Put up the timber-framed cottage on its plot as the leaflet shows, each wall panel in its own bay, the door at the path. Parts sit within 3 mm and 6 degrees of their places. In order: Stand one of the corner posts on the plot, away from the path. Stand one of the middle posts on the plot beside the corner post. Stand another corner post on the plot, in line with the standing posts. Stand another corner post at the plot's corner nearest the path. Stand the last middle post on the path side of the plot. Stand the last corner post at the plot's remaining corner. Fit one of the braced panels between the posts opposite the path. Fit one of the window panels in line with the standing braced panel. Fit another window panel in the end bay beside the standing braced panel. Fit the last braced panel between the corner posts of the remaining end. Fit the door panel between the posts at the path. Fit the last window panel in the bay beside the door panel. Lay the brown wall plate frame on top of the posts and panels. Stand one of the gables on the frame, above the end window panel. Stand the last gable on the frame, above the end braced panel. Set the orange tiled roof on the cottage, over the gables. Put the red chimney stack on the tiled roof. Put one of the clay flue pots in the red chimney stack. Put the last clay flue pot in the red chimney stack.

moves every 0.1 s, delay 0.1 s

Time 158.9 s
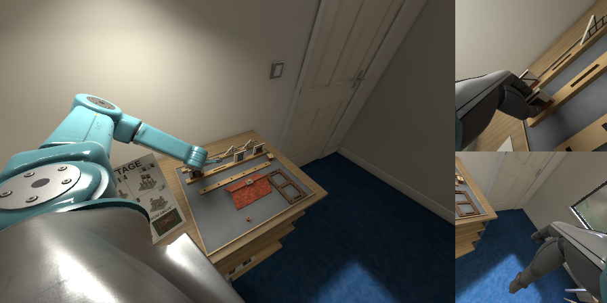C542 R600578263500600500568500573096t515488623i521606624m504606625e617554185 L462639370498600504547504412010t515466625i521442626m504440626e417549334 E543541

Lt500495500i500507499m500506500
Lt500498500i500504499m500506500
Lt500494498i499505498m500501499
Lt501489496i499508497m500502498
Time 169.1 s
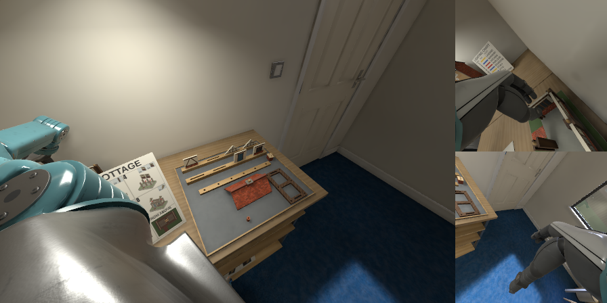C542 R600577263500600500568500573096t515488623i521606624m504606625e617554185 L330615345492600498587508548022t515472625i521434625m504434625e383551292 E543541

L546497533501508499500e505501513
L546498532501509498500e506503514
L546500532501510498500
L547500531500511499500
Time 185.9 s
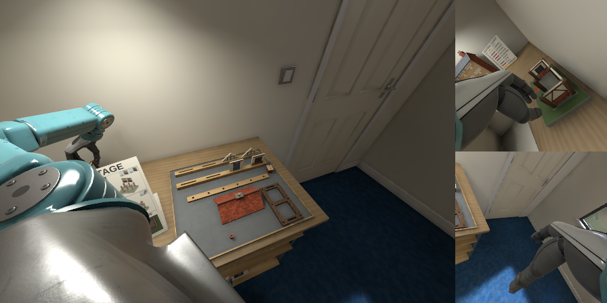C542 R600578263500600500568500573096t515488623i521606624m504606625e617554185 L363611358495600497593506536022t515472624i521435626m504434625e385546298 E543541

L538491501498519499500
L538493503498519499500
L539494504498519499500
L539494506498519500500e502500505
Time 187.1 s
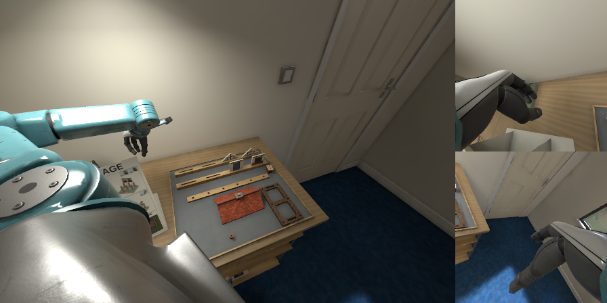C542 R600578263500600500568500573096t515488623i521606624m504606625e617554185 L414603366490599494587506452022t515472624i521435626m504434625e389543306 E543541

L546499515499520500500
L549499515499520500500
L552499515499519500500
L554500516499518501500
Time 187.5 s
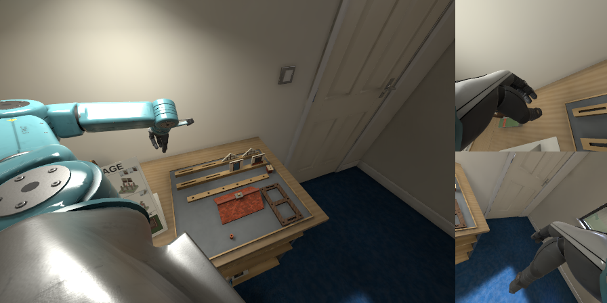C542 R600578263500600500568500573096t515488623i521606624m504606625e617554185 L434602372488599496570506429022t515472624i521435626m504434625e396543317 E543541

L554502516499517501500
L555502515499516500500
L555503513500514500500
L555504511500512500500e539498525
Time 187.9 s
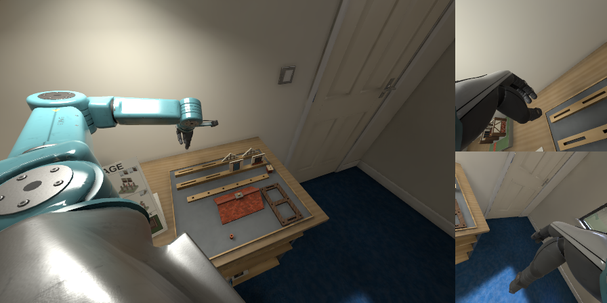C542 R600578263500600500568500573096t515488623i521606624m504606625e617554185 L457603378486599497549505413022t515472624i521435626m504434625e409543330 E543541

L555506510500511500500
L555506508500508500500
L555510504499506500500
L555513501
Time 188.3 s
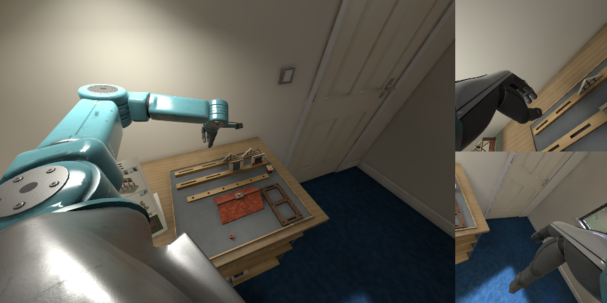C542 R600578263500600500568500573096t515488623i521606624m504606625e617554185 L480605383485599499535505406022t515472624i521435626m504434625e427543340 E543541

L554516499
L548523497e548510506
L539529496500499499500e542512502
L523528497
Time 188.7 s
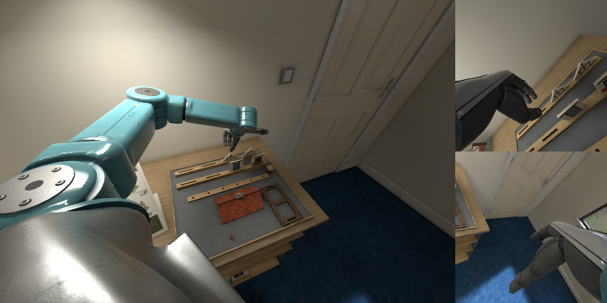C542 R600578263500600500568500573096t515488623i521606624m504606625e617554185 L503613383485599499533504406022t515472624i521435626m504434625e449547344 E543541

L509523499
L501513500
hold
hold
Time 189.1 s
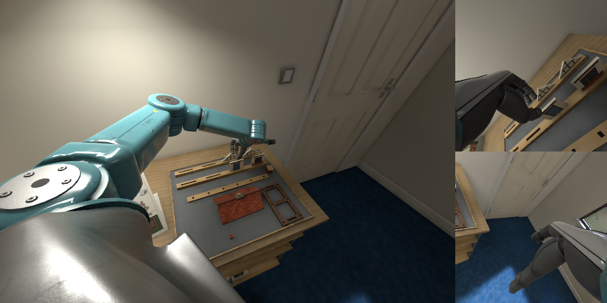C542 R600578263500600500568500573096t515488623i521606624m504606625e617554185 L509622382485599498534503406022t515472624i521435626m504434625e457552344 E543541

hold
hold
L500506500
L500512500
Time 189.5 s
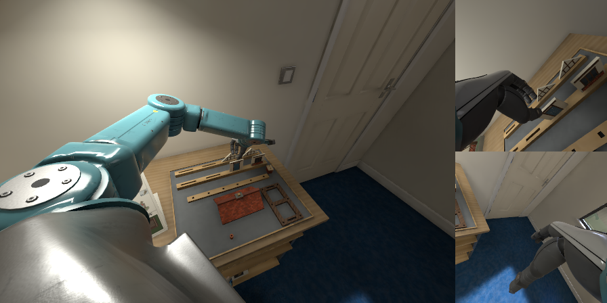C542 R600578263500600500568500573096t515488623i521606624m504606625e617554185 L509623382486599499534503406022t515472624i521435626m504434625e457552344 E543541

L500517500
L500519500
L500520500501500500500
L500519500
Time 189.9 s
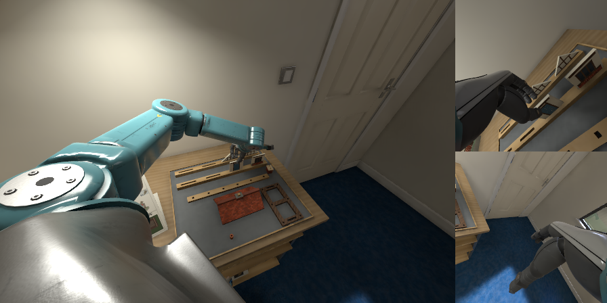C542 R600578263500600500568500573096t515488623i521606624m504606625e617554185 L509630382486599498534503406022t515472624i521435626m504434625e458555343 E543541

L499516500
L500513500
L500508500
hold
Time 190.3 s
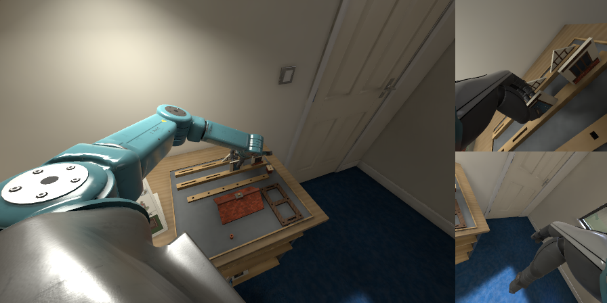C542 R600578263500600500568500573096t515488623i521606624m504606625e617554185 L509637382486599499534504406022t515472624i521435626m504434625e460559343 E543541

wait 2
Lt501495500i500506499m500504500
hold
Li500506500m500504500
Lt500496500i500504500m500504500
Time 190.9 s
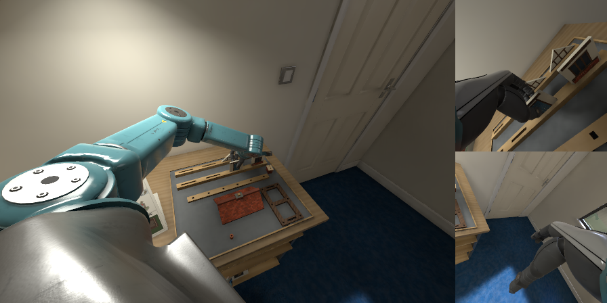C542 R600578263500600500568500573096t515488623i521606624m504606625e617554185 L509637382486599499534504406016t515469624i521439625m504437625e460559342 E543541

Lt500497500i500504500m500504500
Lt500497500i500505500m500504500
Lt500496500i500505500m500505500
Li500505500m500505500
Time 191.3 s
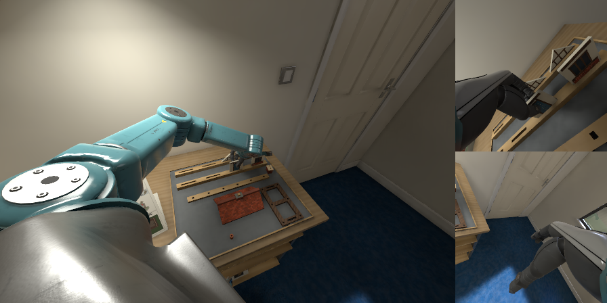C542 R600578263500600500568500573096t515488623i521606624m504606625e617554185 L509637382486599499534504406007t515465624i521444625m504441625e460559342 E543541

Lt500501500i500501500m500505500
Lm500505500
Lt500496499i499503499m500500499
Lt501489497i499507498m500500499
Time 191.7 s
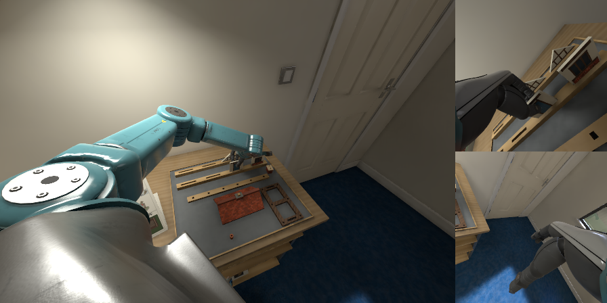C542 R600578263500600500568500573096t515488623i521606624m504606625e617554185 L509637382486599499534504406004t515465625i522446626m504446626e460559342 E543541

Lt501484495i499509496m501501498
Li499509496m501503498
L500497500m501504498
L500491500e499492502
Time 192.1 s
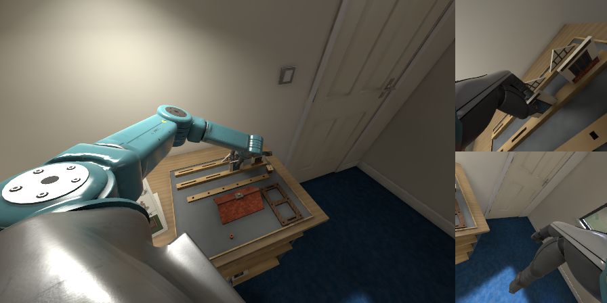C542 R600578263500600500568500573096t515488623i521606624m504606625e617554185 L509637382486599499534504406001t515463624i521447625m504445625e460559342 E543541

L500483500
L500477500i500510497
L500477500
L500481500
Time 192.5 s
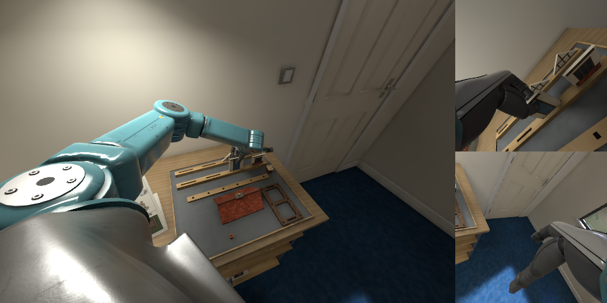C542 R600578263500600500568500573096t515488623i521606624m504606625e617554185 L509630382486599499534504406001t515462624i521447625m505446625e458555343 E543541

L500488500
hold
hold
L500500500
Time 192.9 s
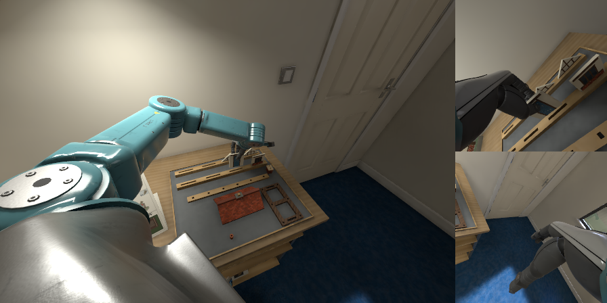C542 R600578263500600500568500573096t515488623i521606624m504606625e617554185 L509625382486599499534504406001t515463624i522447626m505445625e457553344 E543541

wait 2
L491498498500501500500
L479496496499503500500
L464494495499505499500
L452492494499507499500
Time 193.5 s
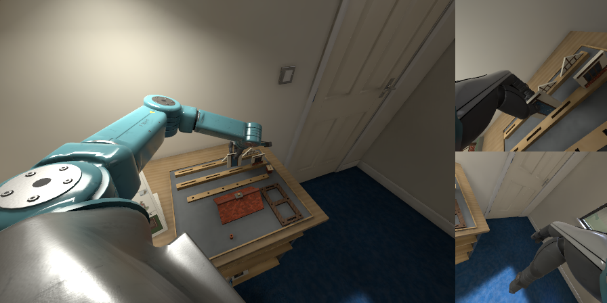C542 R600578263500600500568500573096t515488623i521606624m504606625e617554185 L505624381486599499532504405001t515463624i522447626m505445625e452552344 E543541

L445491495500508500500t503487496i498509496
L443491496499508500500
L443492497499509500500
L444492498499510500500
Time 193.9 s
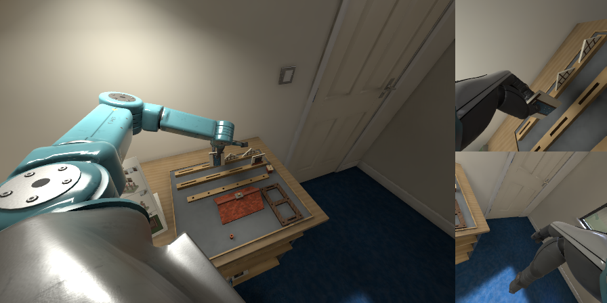C542 R600578263500600500568500573096t515488623i521606624m504606625e617554185 L483620379486599500521503402001t515463624i521447626m505446625e427548339 E543541

L444492499499510500500
L444492501500509500500
L443492502500509499500
L443492501499510499500e458494454
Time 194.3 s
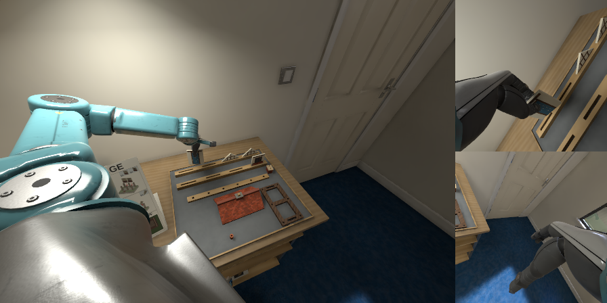C542 R600578263500600500568500573096t515488623i521606624m504606625e617554185 L459617379487599502507503400001t516463624i521447626m505446625e404544325 E543541

L443492501500509500500e465497454
L444492502500508500500
L444492501500508500500
L443492501500508500500
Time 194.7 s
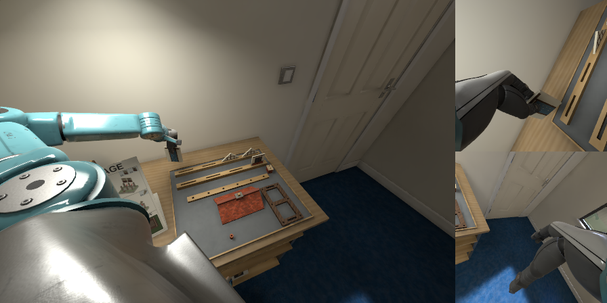C542 R600578263500600500568500573096t515488623i521606624m504606625e617554185 L435613379488599503493502400001t516463624i521447626m505446625e388542306 E543541

L443493500500507500500
L443493499500506500500
L444492498501505499500e494487478
L444492497501503500500e495491480
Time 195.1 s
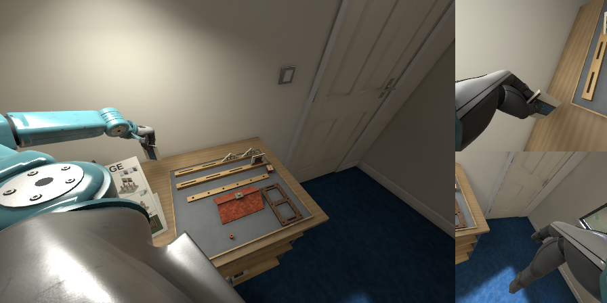C542 R600578263500600500568500573096t515488623i521606624m504606625e617554185 L410610379489599504483502402001t516463624i521447626m505446625e383536292 E543541

L444492495e496497483
L444493492501500500500e496503483
L444493490501499500500e495512481
L445493488501497500500e496514482
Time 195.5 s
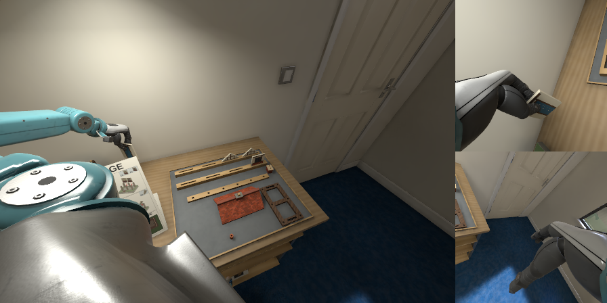C542 R600578263500600500568500573096t515488623i521606624m504606625e617554185 L386606377489599506480504402001t516463624i521447626m505446625e381534284 E543541

L446494485500495500500
L447494482500493500500
L448493480501490500500
L448494477501488500500
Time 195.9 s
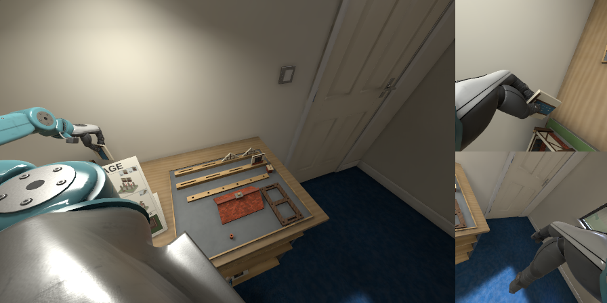C542 R600577263500600500568500573096t515488623i521606624m504606625e617554185 L363603371490599506487505401001t516463624i521447626m505446625e379539277 E543541

L450495473501485500500
L452496471501483501500
L455497469501482501500m499503499
L458497468501481501500
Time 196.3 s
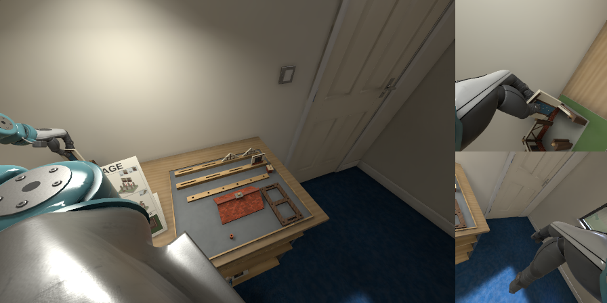C542 R600577263500600500568500573096t515488623i521606624m504606625e617554185 L341601360489599506509507401001t516463624i521447626m505446625e379541271 E543541

L463499469501481501500
L469503472501482500500
L480509480501488500500
L491513491501494501500
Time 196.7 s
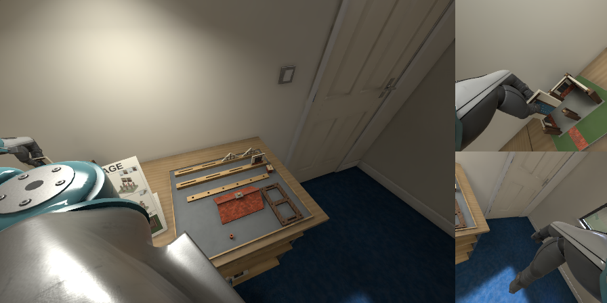C542 R600577263500600500568500573096t515488623i521606624m504606625e617554185 L325601347487599504535508407001t516463624i521447626m504446625e379539265 E543541

L497510497
hold
hold
hold
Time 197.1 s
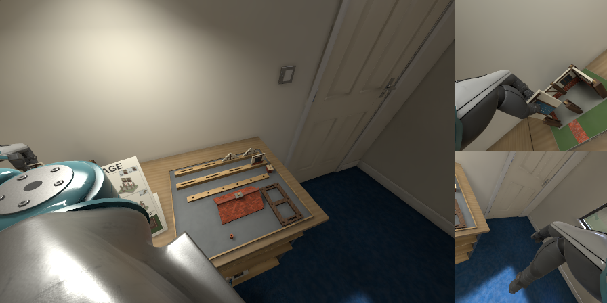C542 R600577263500600500568500573096t515488623i521606624m504606625e617554185 L322605344486599504540509409001t516463624i521447626m504446625e379540265 E543541

hold
Le499492504
L501500501e499485508
Le500481510
Lt501488496i500510496e501483510
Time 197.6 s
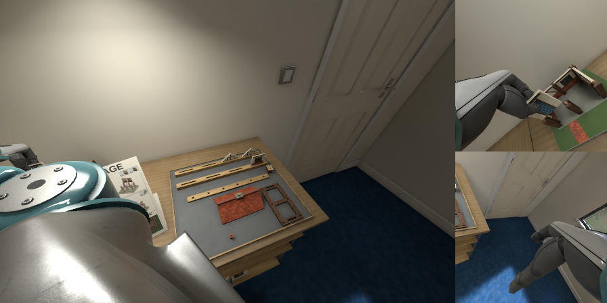C542 R600578263500600500568500573096t515488623i521606624m504606625e617554185 L323605344486599504540509409001t516463624i521447626m504446625e379537266 E543541

Le502483510
Le502486510
Le502488510
Le502490508
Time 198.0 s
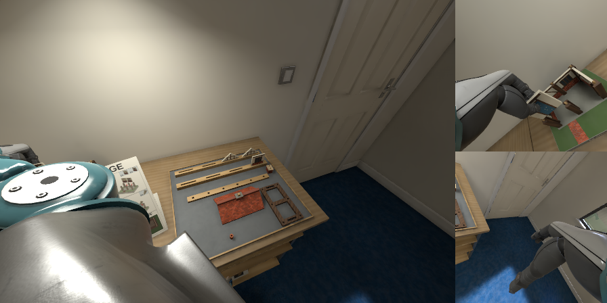C542 R600578263500600500568500573096t515488623i521606624m504606625e617554185 L323605345486599504540509409001t515463624i522447626m504445625e380530270 E543541

hold
hold
hold
L499502500499501501500
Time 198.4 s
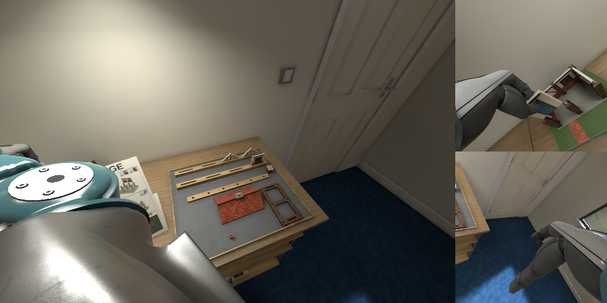C542 R600578263500600500568500573096t515488623i521606624m504606625e617554185 L323605345486599504540509409001t515463624i522447626m504445625e380528272 E543541

L500504501498501502500
L500506501499501501500
L500507500
L500507500
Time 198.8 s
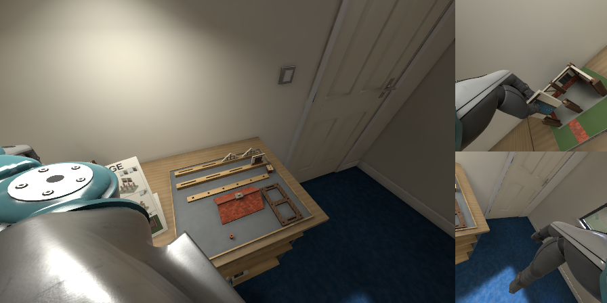C542 R600578263500600500568500573096t515488623i521606624m504606625e617554185 L323607345485599503539509408001t515463624i522447626m504445625e380528273 E543541

L500507500
L500507500
L500507500
hold
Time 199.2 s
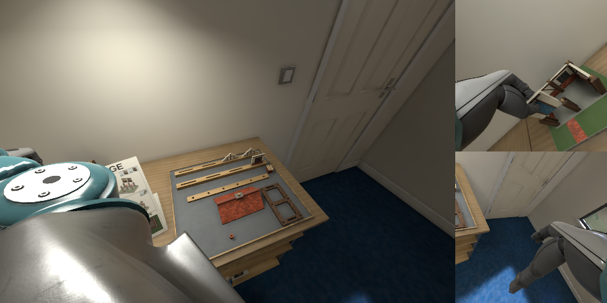C542 R600578263500600500568500573096t515488623i521606624m504606625e617554185 L323610345485599503539509408001t515463624i522447626m504445625e380531273 E543541

hold
hold
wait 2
L500506500
L500513500
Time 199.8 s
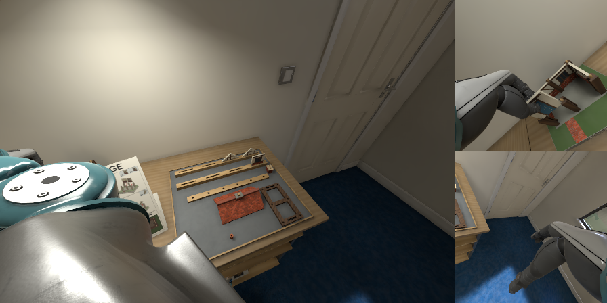C542 R600578263500600500568500573096t515488623i521606624m504606625e617554185 L323611345485599503539509408001t515463624i522447626m504445625e380531273 E543541

L501519500500500501500
L500521500
L500522500
L500523500
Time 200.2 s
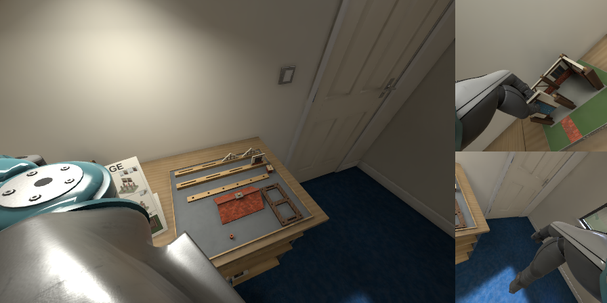C542 R600578263500600500568500573096t515488623i521606624m504606625e617554185 L323619345484599503539509408001t515463624i522447626m504445625e379537274 E543541

L500522500500499501500
L500520500
L500515500
L501510500
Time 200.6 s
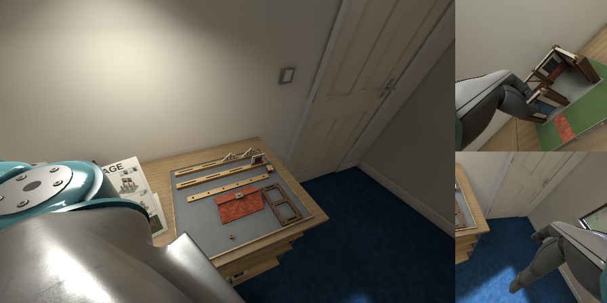C542 R600578263500600500568500573096t515488623i521606624m504606625e617554185 L323628345483599503539509409001t515463624i522447626m504445625e379544276 E543541

L500505500t503488496
hold
L500501500
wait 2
Lt501494498i499505498m500502499
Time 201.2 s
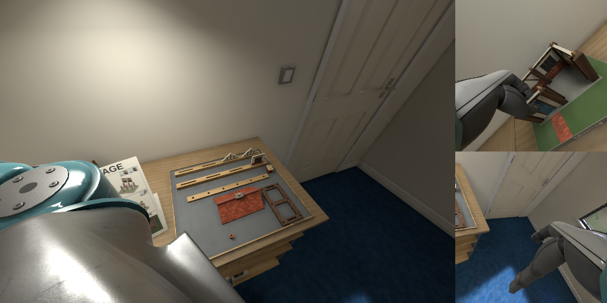C542 R600578263500600500568500573096t515488623i521606624m504606625e617554185 L323630345483598503539509409001t516463624i522447626m504445625e379546276 E543541

Lt500499500i500501500m500501500
Lt500501500i500499500m500499500
Lt500501500i500498500m500498500
Lt500502500i500498500m500497500
Lt500502500i500497500m500497500
Lt500508500i500489500m500491500
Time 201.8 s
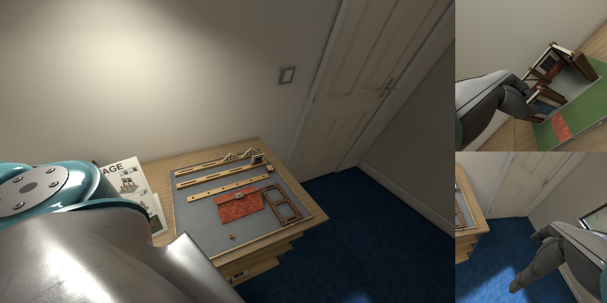C542 R600578263500600500568500573096t515488623i521606624m504606625e617554185 L323630345483598503539509409006t515465625i522445626m503443625e379546276 E543541

Lt500507500
Lt500505500i499492500
Lm501498500
hold
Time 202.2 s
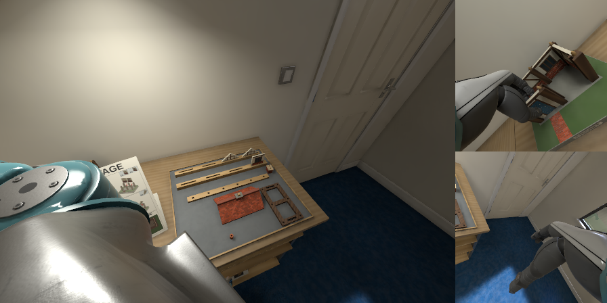C542 R600578263500600500568500573096t515488623i521606624m504606625e617554185 L323630345483598503539509409022t515472625i522435626m503435625e379546276 E543541

hold
L500495500
L500487500
L500478500
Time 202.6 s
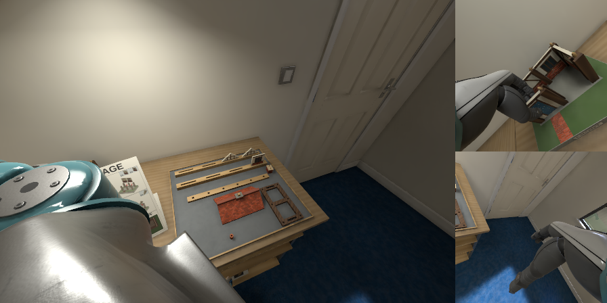C542 R600578263500600500568500573096t515488623i521606624m504606625e617554185 L323629345483598503539509409023t515472625i521435626m504435625e379546276 E543541

L500472500
L506473504500504499500
L517480511500510499500
L528487518499515498500
